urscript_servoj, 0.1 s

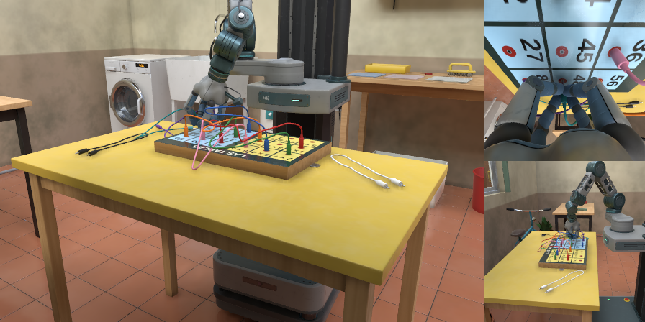R joints 82 -110 31 122 28 39 64, 373 -153 64, -5 -44 -90, 64 -70 31, 10, tips 0 -13 153, 8 0 152, 0 16 156, -18 0 156. Torso joints 573. Base. Camera 1447 556 349, -84 -44 -31, -46 89 -1
servoj([1.4244, -1.9286, 0.5429, 2.1315, 0.4854, 0.6804, 1.1240])
rq_move(240)
set_thumb([0.000, -0.013, 0.153])
set_index([0.008, 0.000, 0.152])
set_middle([0.000, 0.016, 0.156])
set_ring([-0.018, 0.000, 0.156])
set_torso([0.573])
set_base([0.000, 0.000, 0.0000])

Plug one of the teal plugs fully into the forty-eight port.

servoj([1.4578, -1.9440, 0.5670, 2.1136, 0.4854, 0.6671, 1.1095])
rq_move(254)
set_thumb([0.000, -0.010, 0.152])
set_index([0.003, 0.000, 0.149])
set_middle([-0.001, 0.003, 0.149])
set_ring([-0.002, -0.001, 0.147])
